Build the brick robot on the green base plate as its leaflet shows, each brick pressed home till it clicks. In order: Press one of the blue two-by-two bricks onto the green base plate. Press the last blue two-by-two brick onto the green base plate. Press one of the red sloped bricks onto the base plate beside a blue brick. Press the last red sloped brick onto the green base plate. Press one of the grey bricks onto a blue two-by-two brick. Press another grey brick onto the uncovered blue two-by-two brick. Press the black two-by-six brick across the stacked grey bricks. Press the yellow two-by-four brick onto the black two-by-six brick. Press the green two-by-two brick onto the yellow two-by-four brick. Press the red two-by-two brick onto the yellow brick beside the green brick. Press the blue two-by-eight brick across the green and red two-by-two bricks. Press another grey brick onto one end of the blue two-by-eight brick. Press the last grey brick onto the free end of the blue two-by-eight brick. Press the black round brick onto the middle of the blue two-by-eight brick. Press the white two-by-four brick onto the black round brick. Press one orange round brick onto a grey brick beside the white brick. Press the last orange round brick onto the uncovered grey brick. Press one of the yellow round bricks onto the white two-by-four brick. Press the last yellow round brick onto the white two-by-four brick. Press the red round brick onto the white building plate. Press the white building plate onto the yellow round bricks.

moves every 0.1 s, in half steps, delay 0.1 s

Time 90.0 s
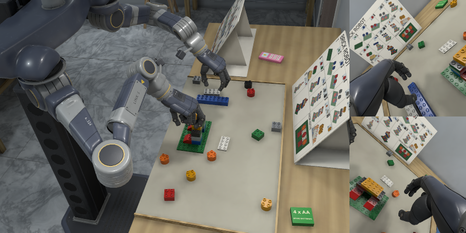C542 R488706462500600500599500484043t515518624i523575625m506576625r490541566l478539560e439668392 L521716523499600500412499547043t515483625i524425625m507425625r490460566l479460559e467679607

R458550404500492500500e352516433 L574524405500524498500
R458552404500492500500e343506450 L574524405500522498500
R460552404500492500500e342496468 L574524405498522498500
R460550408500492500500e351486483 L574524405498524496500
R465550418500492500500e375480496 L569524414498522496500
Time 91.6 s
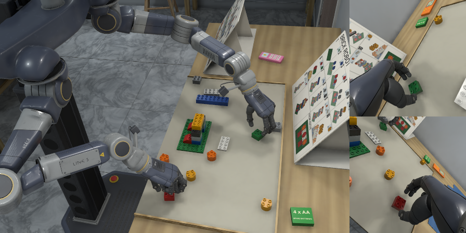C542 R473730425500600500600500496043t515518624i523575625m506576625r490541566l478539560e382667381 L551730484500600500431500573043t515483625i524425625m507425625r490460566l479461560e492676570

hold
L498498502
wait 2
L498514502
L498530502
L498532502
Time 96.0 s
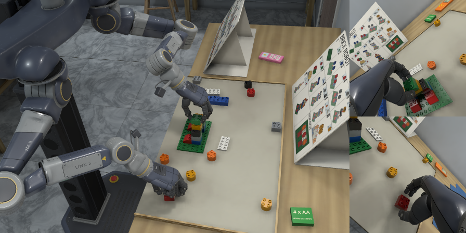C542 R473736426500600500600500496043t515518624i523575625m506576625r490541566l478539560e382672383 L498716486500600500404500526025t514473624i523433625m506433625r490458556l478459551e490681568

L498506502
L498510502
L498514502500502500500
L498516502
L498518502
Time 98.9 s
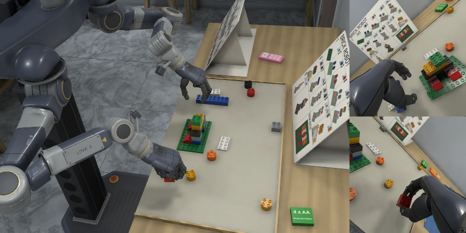C542 R477717435500600500600500493025t516527624i523567625m505567625r490541561l479539555e401666379 L498716519500600500403500526043t515483624i523424626m507424625r490460564l478460559e467679607

R543460612500510500500r500500497l500500498e681518541 L501526618e358466597
R541462610500510500500e676506561 L499522610500498500500r500500501e362460573
R541462610500510500500r500501497l500501498e663496582 L496518598e379460548
R541462612500510500500e648490597 L499514572500498500500e416466527
R541466612500510500500e627484608 L499510546
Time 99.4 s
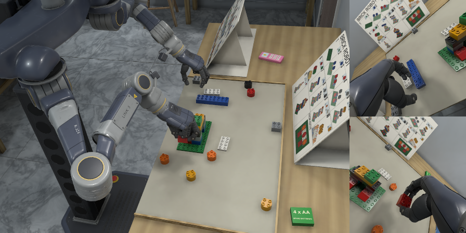C542 R489706465500600500599500483025t516527624i523568625m505567625r490541558l479540552e447667397 L498722548500600500403500525043t515483624i523424626m507424625r490460566l478461559e434670625

R543478614500508500500e605484616 L499504522
R541494610500508498500t502534486r499501499l500501499e581492615
R532526588500508498500e552504591 L498500500
R520552561
R510554529
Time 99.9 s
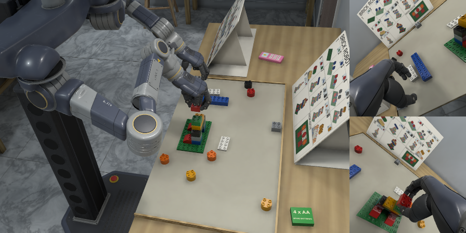C542 R500707493500600500597500474025t515527624i523567625m505567625r490542556l478541551e466667424 L499723552500600500403500525043t515483624i523424626m507424625r490460566l478461559e430668626

R500542506
R496522498
R498506498
R498500498500502500500
hold
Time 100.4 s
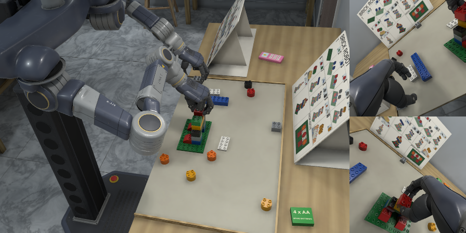C542 R501714495500600500597500474025t515527624i523567625m505567625r490542556l478541551e465670425 L499723552500600500403500525043t515483624i523424626m507424625r490460566l478461559e430668626

hold
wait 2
R496498498 L496498496
hold
L498500496
Rt501534486r500501500l500501500
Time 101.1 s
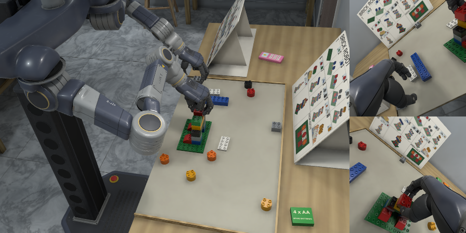C542 R501714495500600500596500474025t515527624i523567625m505567625r490542556l478541551e465670425 L498723552500600500403500525043t515483624i523424626m507424625r490460566l478461559e431668626

hold
R496500498
R496500494500496500500
R495502488500492500500
R495504488
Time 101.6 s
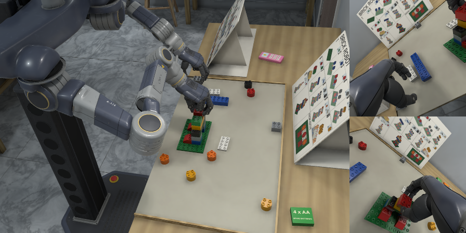C542 R500714495500600500597500476025t514527624i523567625m505567625r490543556l478542551e464670423 L498723552500600500403500525043t515483624i523424626m507424625r490460566l478461559e431669626

R496502494500498500500
R498502498500498500500
R498504498
R498506498
R498506498
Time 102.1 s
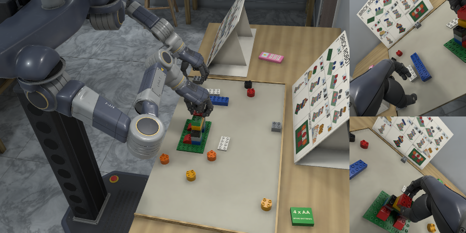C542 R500716494500600500598500478025t514527624i523567625m505567625r490543556l478542551e464671422 L498723552500600500403500525043t515483624i523424626m507424625r490460566l478461559e431669626

R498508498
R498512498
R498516498
R498520498e498502498
R498518498
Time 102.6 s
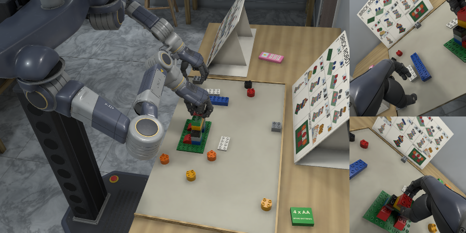C542 R500717494500600500598500478025t514527624i522567625m505566625r490543556l478542551e463671422 L498723552500600500403500525043t515483624i523424626m507424625r490460566l478461559e431669626

hold
Rt505535486i499483495m501483493
hold
hold
R498514500t501519495i499491498m499491497 L506500494502514500500
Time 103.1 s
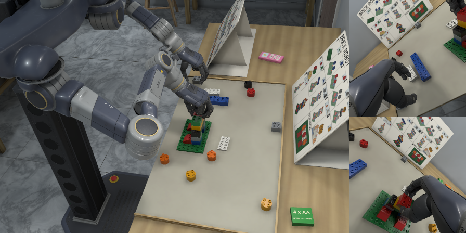C542 R500717493501600500597499478025t516526624i523567625m506566625r490543556l478542551e463671421 L498723552500600500403500525043t515483624i523424626m507424625r490460566l478461559e431669625

R498510500t499500500i499500500m499500500 L515502489502530500500
R498508500t499499500i499502500m499501500 L525504482500548500500
R496506500t499498500i500503500m500503500 L531504476500560502500
R496500500t500497500i500504500m500504500 L532502474500564500500
R496494498t500492499i500508500m500508500r500499502l500499501 L532500474498562498500
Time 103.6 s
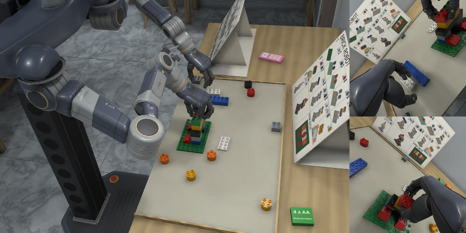C542 R500718494500600500598500478032t514523625i523570625m505569625r490543556l478542551e463671422 L505725547499600501424499565043t515483624i523424626m507424625r490460566l478461559e444652626

R496482498i500506500r500499504l501498505 L533502476498562498500e559476482
R494468498t500496500i501503500m501504500l500499503 L535502476500562500500e551526481
R482460499500492500500r500499506l501498506 L534502474500564500500e553550475
R446464495500474500500r500499505 L536504472498570500500e562556464
R411476488500460500500t501501500r500499505 L536506470498574500500e575546451
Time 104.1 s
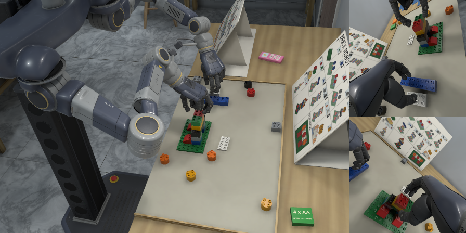C542 R495710493500600500599500487044t515517624i524575625m506576625r490541563l478539557e463668419 L516726540500600501475499597043t515483624i523424626m507424625r490460566l478461559e460657619

R387492485500448500500r500500502l500500502e464498440 L532506470500572500500
R379502488500444500500t500501500r500500502e460500438 L528508474500562498500
R383506489500446500500e458500444 L521516481500544498500
R395506493500452500500e463496452 L513522489500526500500
R424504495500466502500 L504514498500512500500
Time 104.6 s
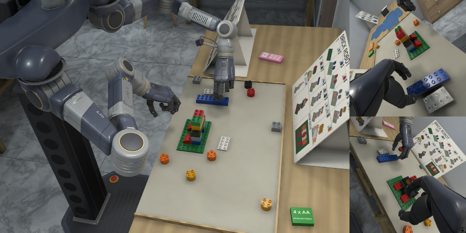C542 R465710490501600500594499535043t515518624i524575625m506576625r490541566l478539559e453667404 L523730534500600500524500597043t515483624i523424626m507424625r490460566l478461559e475663607

R452502497500478502500 L500504500
R476502498
hold
R498500500
hold
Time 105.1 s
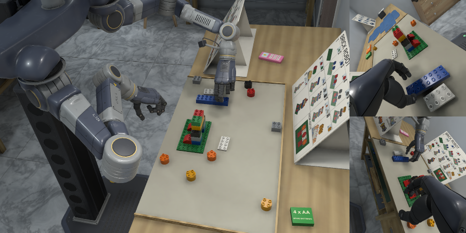C542 R459710490500600500590500544043t515518624i524575625m506576625r490541566l478539559e451667401 L523730534500600500526500597043t515483624i523424626m507424625r490460566l478461559e476664606

hold
hold
R498500500
L498498500
hold
R498500500
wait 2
L498504500
L498510500
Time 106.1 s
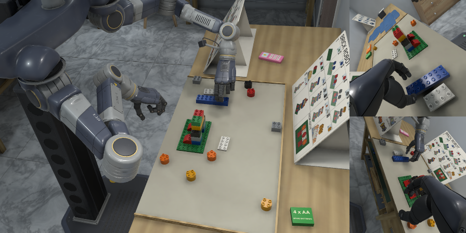C542 R459711490500600500590500543043t515518624i524575625m506576625r490541566l478539559e451667402 L524731534500600500526500597043t515483624i523424626m507424625r490460566l478461559e476664606

L498516500
L498522500
L498522500
L498518498
L496512496
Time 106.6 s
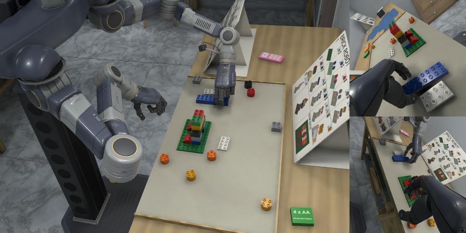C542 R459711490500600500590500543043t515518624i524575625m506576625r490541566l478539559e451667402 L524736535500600500526500597043t515483624i523424626m507424625r490460566l478461559e476667605

L492506493500502498500
L486502493500504498500
L480500495500508500500
L474498500500508500500
L472498504500506500500e495494508
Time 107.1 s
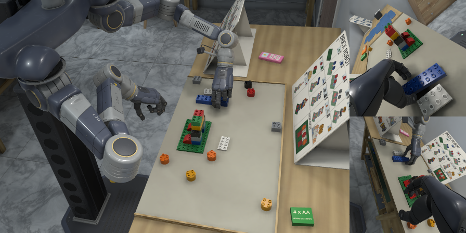C542 R459711490500600500590500543043t515518624i524575625m506576625r490541566l478539559e451667402 L520737533500600500530500595044t515483625i523424626m507424625r490460566l478461559e474668606

L472498504500506500500
L472498506
L478500503
L488500501
hold
